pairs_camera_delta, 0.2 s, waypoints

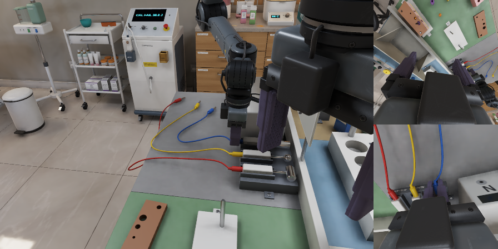R 144 44 808, 3 83 56, 16 -55 82, 13. L 119 39 260, 4 83 55, -51 -46 73, 94. Base. Camera 540, -4 -83 -55

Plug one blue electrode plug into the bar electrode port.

R: position x=+1 y=+0 z=+0 rotation rx=-0.1 ry=+0.3 rz=-0.4 grip=+14 | L: position x=+0 y=+0 z=+0
